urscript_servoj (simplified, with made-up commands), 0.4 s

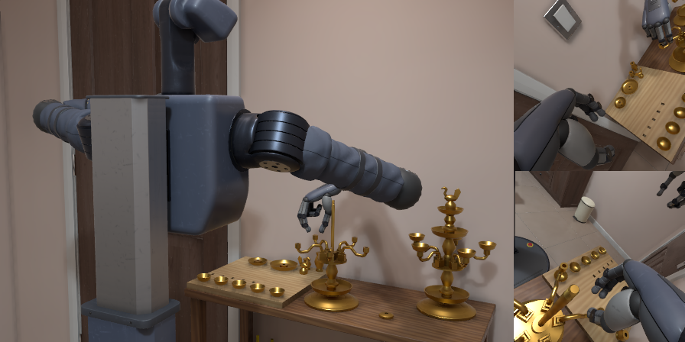R joints 64 37 -62 81 106 -87 -68, 511 -136 196, -9 2 -100, -32 95 5, 21, tips 15 29 125, 23 65 125, 6 65 125, -10 40 66, -22 39 60. L joints 111 71 -98 127 -95 62 -151, 460 220 343, 0 0 -100, -86 50 0, 47, tips 15 -16 124, 24 -78 126, 7 -77 125, -10 -40 66, -22 -39 59. Torso joints 726. Base. Camera -876 -654 529, 89 45 -12, 45 -89 0
right: servoj([1.1120, 0.6422, -1.0868, 1.4125, 1.8587, -1.5161, -1.1884])
right: rq_move(199)
right: set_thumb([0.015, 0.029, 0.125])
right: set_index([0.023, 0.065, 0.125])
right: set_middle([0.006, 0.065, 0.125])
right: set_ring([-0.010, 0.040, 0.066])
right: set_little([-0.022, 0.039, 0.060])
left: servoj([1.9293, 1.2388, -1.7146, 2.2161, -1.6581, 1.0831, -2.6290])
left: rq_move(130)
left: set_thumb([0.015, -0.016, 0.124])
left: set_index([0.024, -0.078, 0.126])
left: set_middle([0.007, -0.077, 0.125])
left: set_ring([-0.010, -0.040, 0.066])
left: set_little([-0.022, -0.039, 0.059])
set_torso([0.726])
set_base([0.000, 0.000, 0.0000])

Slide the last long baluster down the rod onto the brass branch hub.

right: servoj([1.0800, 0.7222, -1.0992, 1.5910, 1.7177, -1.2042, -0.6173])
right: rq_move(192)
right: set_thumb([0.015, 0.027, 0.125])
right: set_index([0.023, 0.066, 0.125])
right: set_middle([0.006, 0.067, 0.125])
left: servoj([1.9289, 1.2390, -1.7151, 2.2163, -1.6591, 1.0825, -2.6289])
left: set_ring([-0.010, -0.040, 0.065])
set_base([0.000, 0.000, 0.0005])
